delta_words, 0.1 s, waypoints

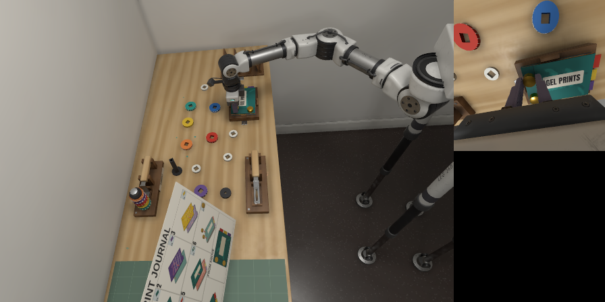R -74 943 844, 2 100 2, 2 -2 100, 25. Base. Camera 1008, -10 83 55, 99 12 0

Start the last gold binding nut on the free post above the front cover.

R down 8 tipaway 0 close 14 B500500500
